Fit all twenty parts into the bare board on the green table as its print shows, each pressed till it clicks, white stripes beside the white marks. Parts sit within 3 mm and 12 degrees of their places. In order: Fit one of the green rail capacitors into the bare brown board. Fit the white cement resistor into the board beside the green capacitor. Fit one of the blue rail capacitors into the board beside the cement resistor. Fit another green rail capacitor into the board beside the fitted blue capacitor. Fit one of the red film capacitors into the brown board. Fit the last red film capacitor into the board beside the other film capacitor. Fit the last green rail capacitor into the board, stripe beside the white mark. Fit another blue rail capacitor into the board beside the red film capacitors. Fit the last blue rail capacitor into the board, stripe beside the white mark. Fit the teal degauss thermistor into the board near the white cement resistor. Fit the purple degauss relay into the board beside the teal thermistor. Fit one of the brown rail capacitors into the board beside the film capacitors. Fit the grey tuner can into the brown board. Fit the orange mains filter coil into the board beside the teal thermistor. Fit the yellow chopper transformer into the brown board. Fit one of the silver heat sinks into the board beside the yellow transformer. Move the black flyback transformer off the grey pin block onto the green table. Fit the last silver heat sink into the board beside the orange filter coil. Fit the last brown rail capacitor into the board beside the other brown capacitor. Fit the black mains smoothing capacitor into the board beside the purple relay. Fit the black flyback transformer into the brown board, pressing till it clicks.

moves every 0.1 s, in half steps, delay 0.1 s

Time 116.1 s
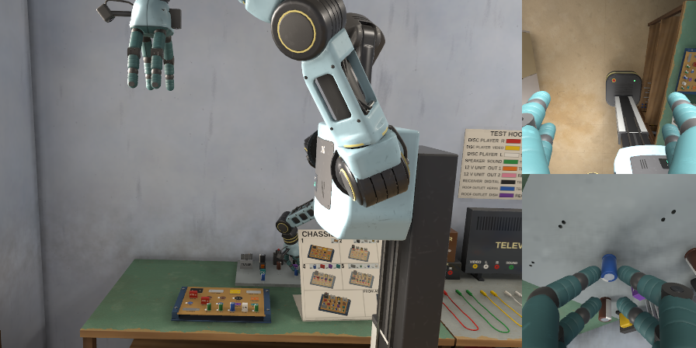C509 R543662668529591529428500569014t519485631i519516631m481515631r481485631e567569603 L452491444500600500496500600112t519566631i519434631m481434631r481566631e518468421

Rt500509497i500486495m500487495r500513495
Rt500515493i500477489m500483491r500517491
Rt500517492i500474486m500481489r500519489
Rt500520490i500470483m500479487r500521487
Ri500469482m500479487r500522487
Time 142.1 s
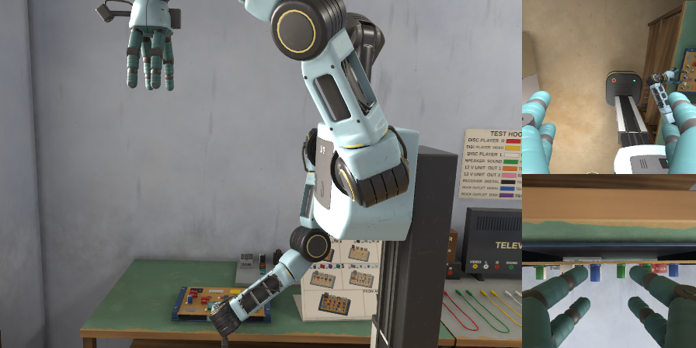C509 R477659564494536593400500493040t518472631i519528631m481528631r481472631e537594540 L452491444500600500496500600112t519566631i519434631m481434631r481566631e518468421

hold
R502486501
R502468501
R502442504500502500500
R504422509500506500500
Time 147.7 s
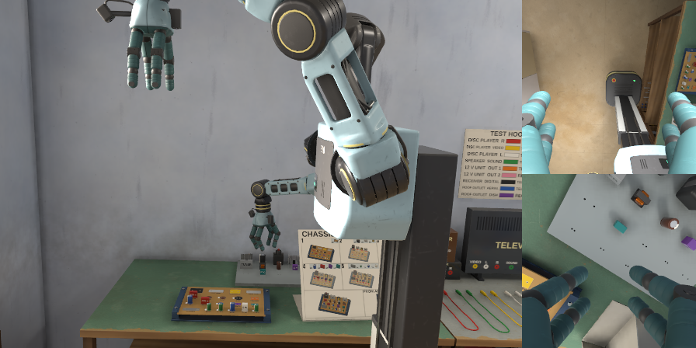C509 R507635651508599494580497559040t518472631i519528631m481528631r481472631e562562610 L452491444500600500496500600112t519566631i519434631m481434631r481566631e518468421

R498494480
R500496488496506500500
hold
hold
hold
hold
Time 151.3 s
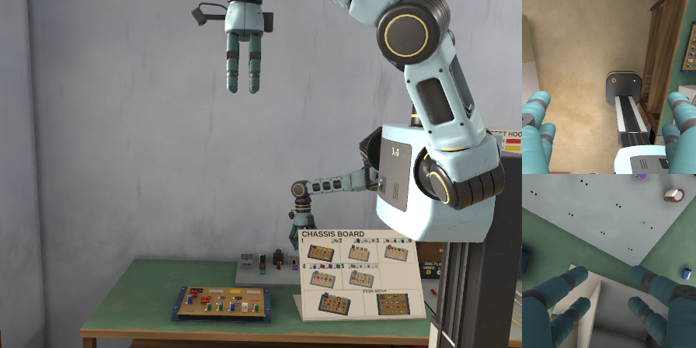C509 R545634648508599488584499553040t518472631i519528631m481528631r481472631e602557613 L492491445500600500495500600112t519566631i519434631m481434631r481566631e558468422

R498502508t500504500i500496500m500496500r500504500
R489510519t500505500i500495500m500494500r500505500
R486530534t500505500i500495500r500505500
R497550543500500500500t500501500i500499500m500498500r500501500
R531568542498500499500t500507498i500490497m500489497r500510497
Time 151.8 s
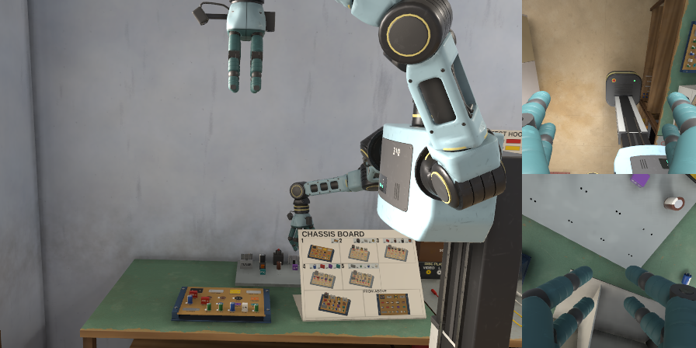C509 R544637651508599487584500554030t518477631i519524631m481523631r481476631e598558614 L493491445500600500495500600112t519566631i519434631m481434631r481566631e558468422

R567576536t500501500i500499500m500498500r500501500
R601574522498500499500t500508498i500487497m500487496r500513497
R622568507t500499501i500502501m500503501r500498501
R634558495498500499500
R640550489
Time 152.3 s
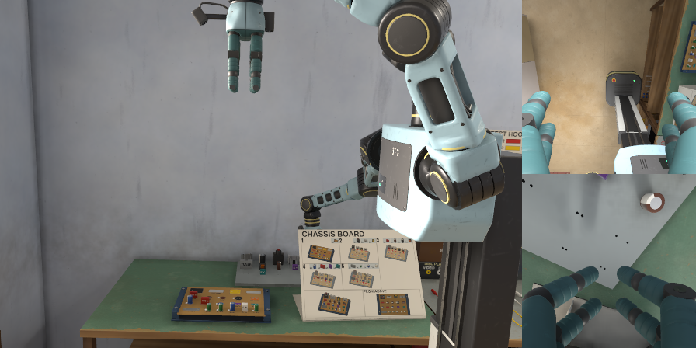C509 R559651657509599485585500553019t518481630i519517630m481516630r481483630e595562612 L493491445500600500495500600112t519566631i519434631m481434631r481566631e558468421

R640542485498500499500
R640536482499500497500e566498477
R630530479
R617522480499500497500
R595514483498500499500
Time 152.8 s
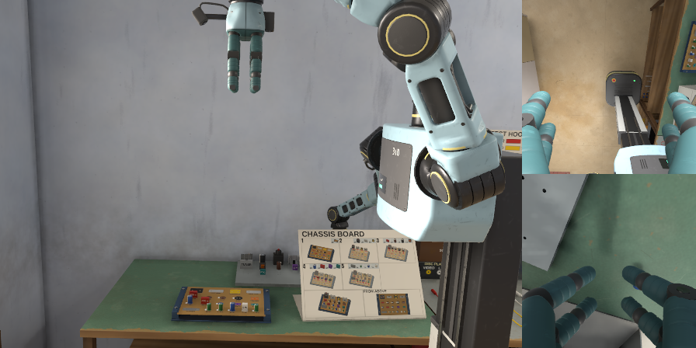C509 R586660655510598484585500553025t518479631i519521631m481521631r481479631e609563607 L493491445500600500495500600112t519566631i519434631m481434631r481566631e558468422

R574508486
R546504490
hold
hold
hold
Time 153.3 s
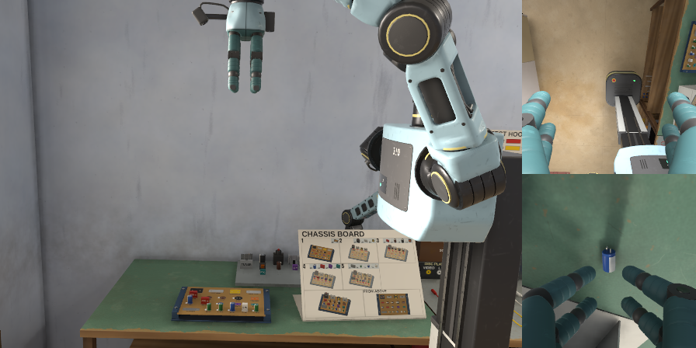C509 R598661653510598483585500553025t518479631i519521631m481521631r481479631e615563604 L493491445500600500495500600112t519566631i519434631m481434631r481566631e558468422

hold
R505504491
R509510485500498500500
R510522483
R508532486
R505534491
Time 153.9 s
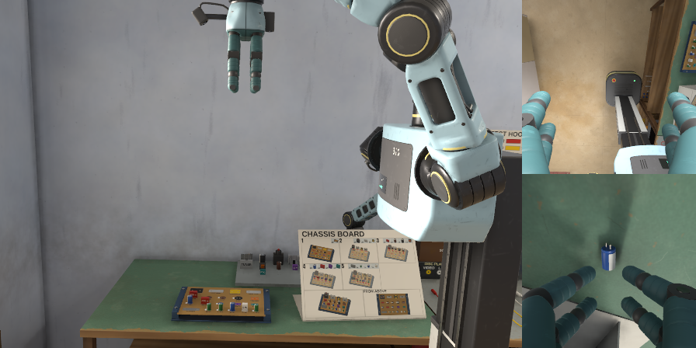C509 R599664651510598483584500554025t518479631i519521631m481521631r481479631e616563603 L493491445500600500495500600112t519566631i519434631m481434631r481566631e558468422

R503530495
R502520497
R501514498
hold
hold
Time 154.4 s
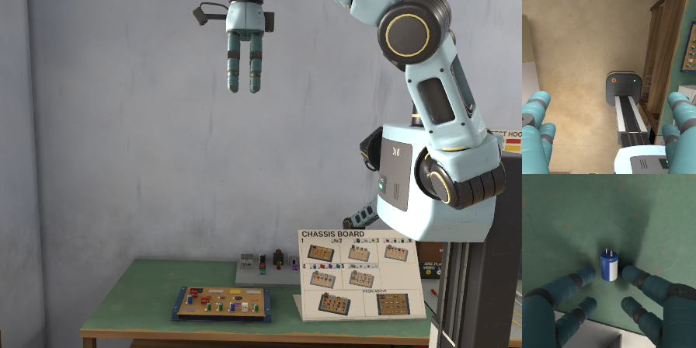C509 R599669651510598483584500554025t518479631i519521631m481521631r481479631e612567603 L492491445500600500495500600112t519566631i519434631m481434631r481566631e558468422

hold
hold
Rt500499500
Rt500505500i500496500m500495500r500504500
hold
Rm500495500r500504500
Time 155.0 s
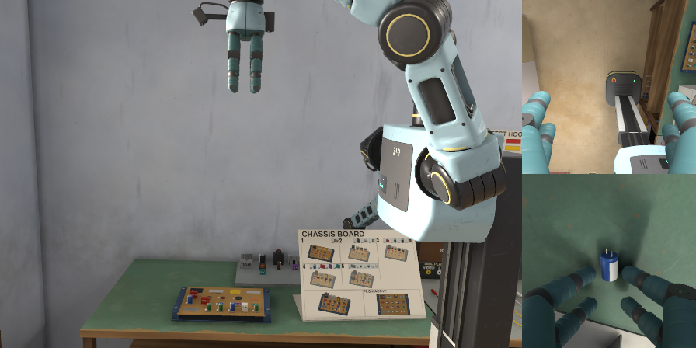C509 R599669651510598484584500554023t518481631i519520631m481519631r481481631e612567603 L493491444500600500495500600112t519566631i519434631m481434631r481566631e558468422

Rt500505500i500496500m500495500r500504500
Rt500505500i500496500m500495500r500504500
Rt500505500i500496500m500495500r500504500
Rt500505500i500496500m500495500r500504500
Rt500501500i500501500m500495500r500504500
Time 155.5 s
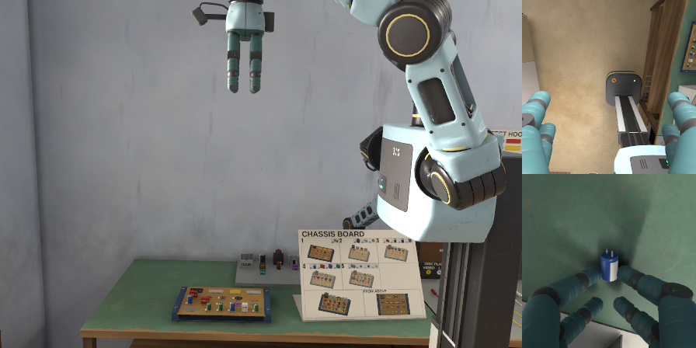C509 R599669651510598484584501554013t518486631i519515631m481512631r481486631e612567603 L492491444500600500495500600112t519566631i519434631m481434631r481566631e558468422

Rm500495500r500504500
Rm500495500r500504500
Rm500496500r500504500
Rr500504500
Rt500502499i500498499m500498499r500501499
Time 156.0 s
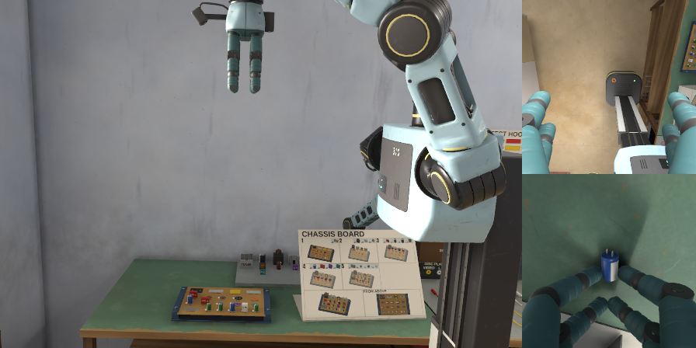C509 R599669651510598484584501554014t518486631i519516631m481506631r481491631e612567603 L492491444500600500495500600112t519566631i519434631m481434631r481566631e558468422

Rt500505498i500493498m500493496r500506497
Rt500508497i500488496m500488494r500510495
Rt500509497i500487496m500487494r500512495
Rm500488494
Rr500511495
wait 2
R501488498
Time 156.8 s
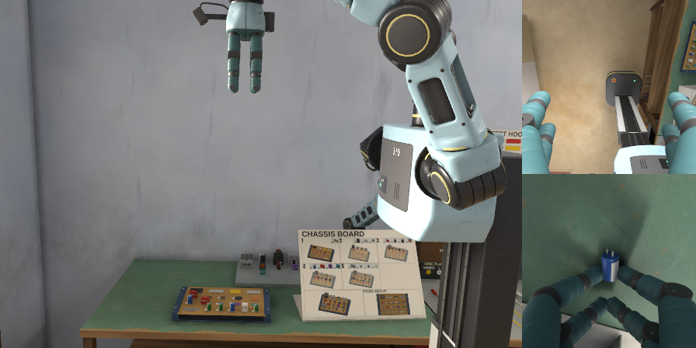C509 R599669651510598484584500554010t518488630i519515631m481504630r481492630e612567603 L493491445500600500495500600112t519566631i519434631m481434631r481566631e558468422

R497472498
R489452498t500506498i500490496m500491495r500509496
R475436499t500503499i500494498m500494498r500505498
R453426500m500495498
R429426501i500493497m500493496r500506497e510474511
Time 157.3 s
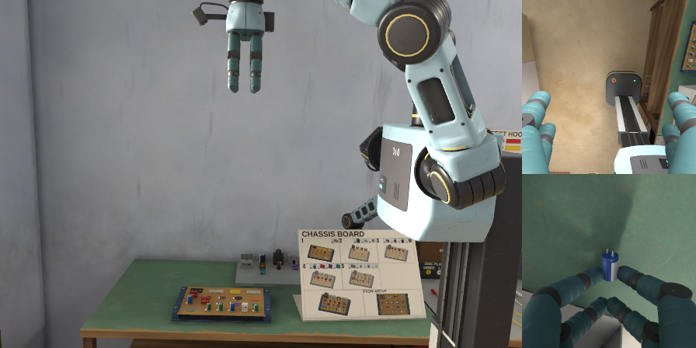C509 R598663651511598484584500554011t518488631i519515631m481504631r481492630e616563603 L493491445500600500495500600112t519566631i519434631m481434631r481566631e558468422

R415436502t500505498i500492497m500492496r500508497e492488514
R411450504t500506498i500490496m500491495r500509496
R422464504t500507497i500489496m500490495r500510495
R437476504t500504498i500493497m500493497r500506497
R462486500t500503499i500495498m500496498r500504498
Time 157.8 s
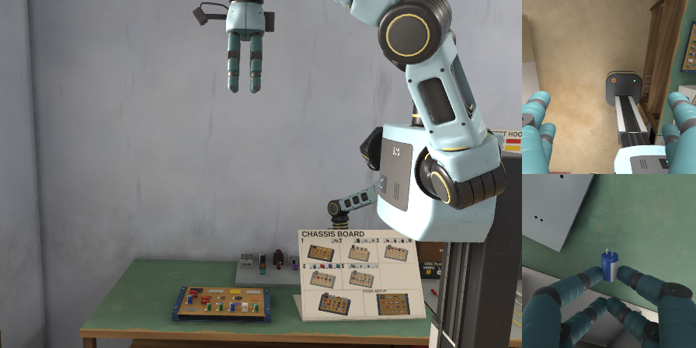C509 R582651651511598484584500554011t518487631i519515631m481504630r481492630e615560606 L492491445500600500495500600112t519566631i519434631m481434631r481566631e558468422

hold
hold
Rm500495498
R501498498
hold
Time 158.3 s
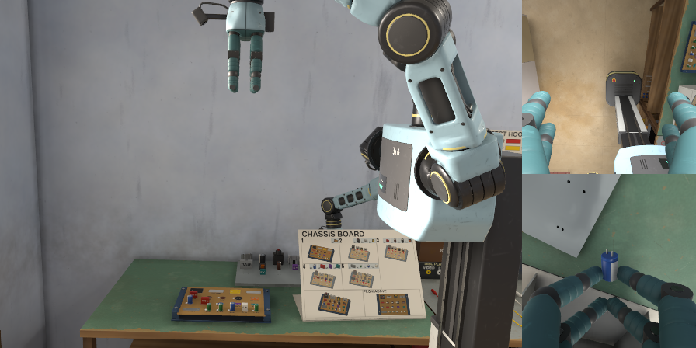C509 R577650651510598483584500554012t518487631i519515631m481504631r481492630e613560607 L493491445500600500495500600112t519566631i519434631m481434631r481566631e558468422

B503500500
B512500500
B526499500
B538499501
B547498501
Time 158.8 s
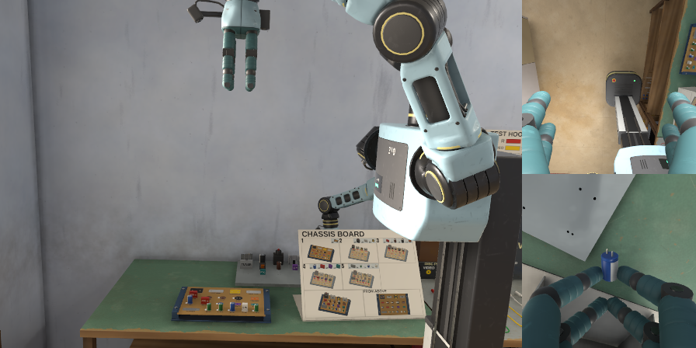C509 R572649651510598483584501554012t518487631i519515631m481504631r481492630e608560607 L489490445499600500495500600112t519566631i519434631m481434631r481566631e553468421

B552498501
B553498500
B549499501
B541499501
B530499501
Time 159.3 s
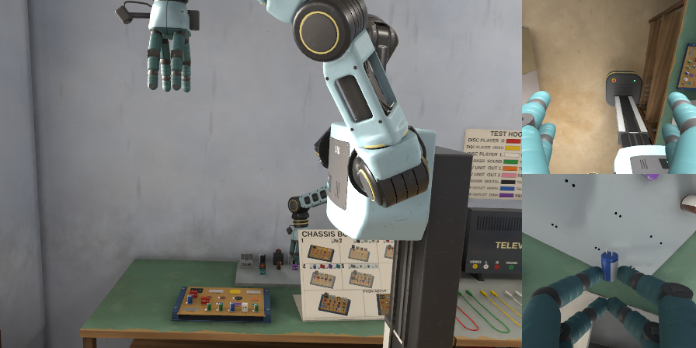C509 R543650651511598483584500554012t518487631i519515631m481504631r481492630e582560606 L458492444501600500495500600112t519566631i519434631m481434631r481566631e528468421

B517500500
hold
hold
hold
hold
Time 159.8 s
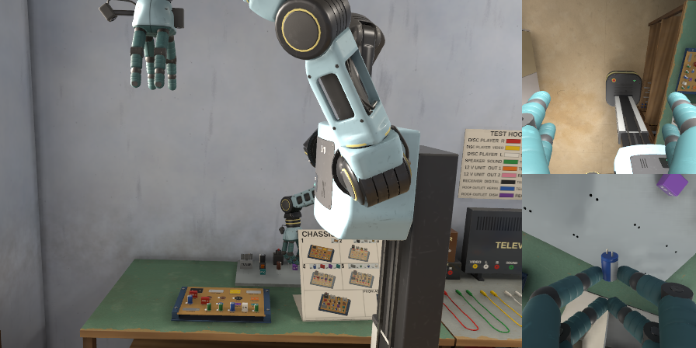C509 R538650651510598483584500554012t518487631i519515631m481504631r481492630e574560606 L455491443500600500495500600112t519566631i519434631m481434631r481566631e520468420

hold
hold
hold
hold
hold
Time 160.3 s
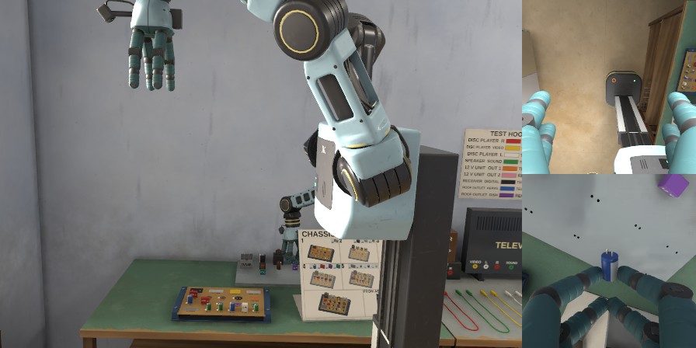C509 R537650651511598483584500554012t518487631i519515631m481504631r481492630e573560606 L453491443500600500495500600112t519566631i519434631m481434631r481566631e519468421

hold
hold
hold
R490494494
R480492490500498500500
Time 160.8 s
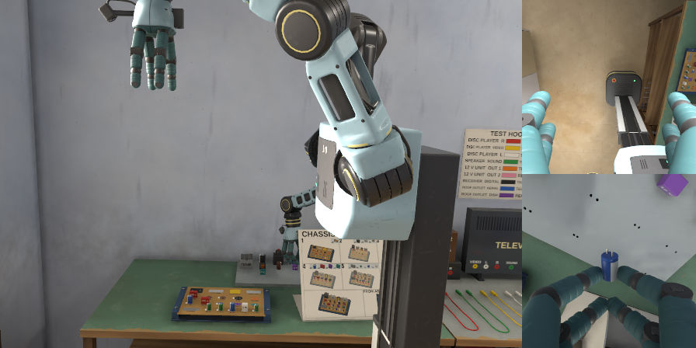C509 R537650651511598483584500554012t518487631i519515631m481504631r481492630e573560606 L454491443500600500495500600112t519566631i519434631m481434631r481566631e519468421

R470490484500490500500
R463494480500480500500
R455498474500470500500
R449500469500462500500
R446502462500458500500
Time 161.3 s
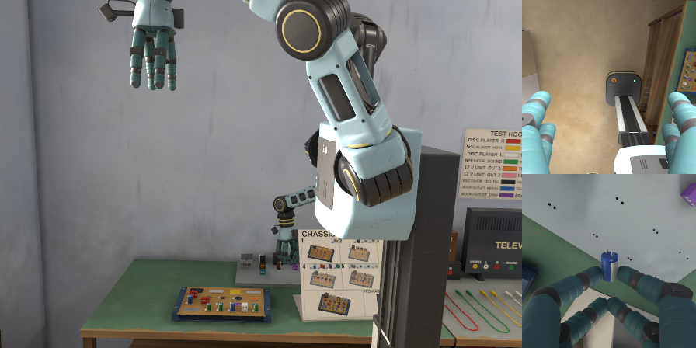C509 R530649647513598485577500563012t518487631i519515631m481504631r481492630e572560607 L454491443500600500495500600112t519566631i519434631m481434631r481566631e519468421

R445504456499454502500
R449506450499454502500
R452506445499454502500
R457506441500454500500
R462508436500452500500
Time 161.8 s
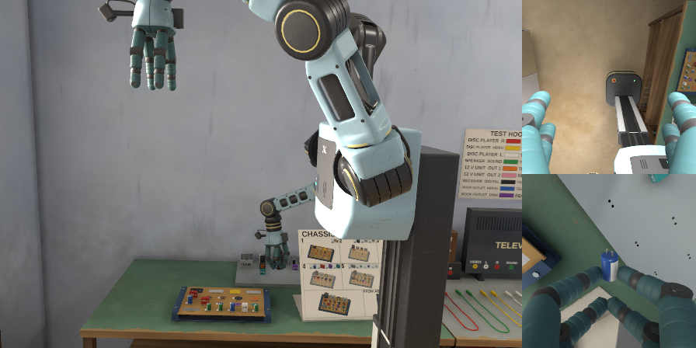C509 R520650638517598490553500585012t518487631i519515631m481504631r481492630e569560608 L454491443500600500495500600112t519566631i519434631m481434631r481566631e520468421

R468508433500452500500e491494506
R475508430499452502500e493492507
R481508427499454502500i500494498r500505498
R487508429499456502500t500505499i500493498m500493497r500507498
R493506435500460500500t500504499i500494498m500494497r500505498
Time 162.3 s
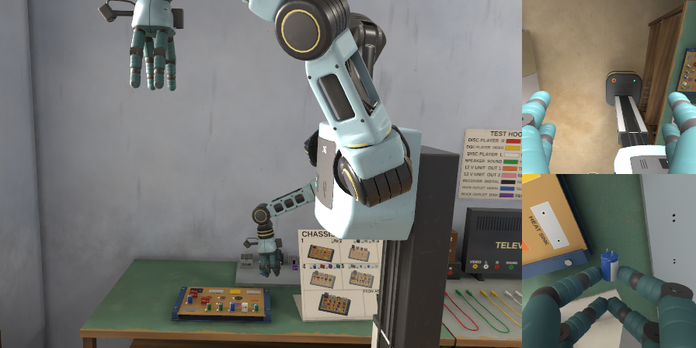C509 R514652625519598496523499597012t518487631i519515631m481504631r481492630e567559609 L454491443500600500495500600112t519566631i519434631m481434631r481566631e520468421

R496504441500464500500t500503499i500495498m500495498
R499502452498472499500
R501502463497478501500
R502500478
hold
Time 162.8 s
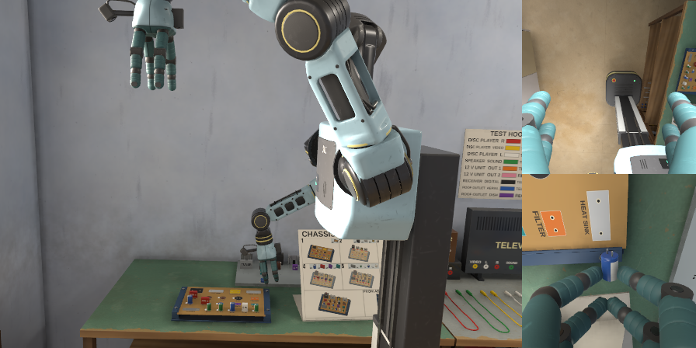C509 R513653615520598500501500600012t518487631i519515630m481505631r481492631e567559610 L454491443500600500495500600112t519566631i519434631m481434631r481566631e520468421

R501498494500498500500
hold
hold
hold
R505506496i500496499m500496498r500503499
R508514495
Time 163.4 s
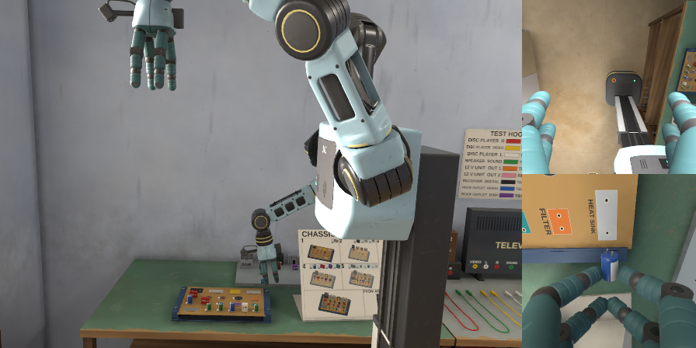C509 R513653614520598500499500600012t518487631i519515630m481505631r481492631e567559610 L454491443500600500495500600112t519566631i519434631m481434631r481566631e520468421

R509522494
R506526494
R505526496
R501522498
R501516498
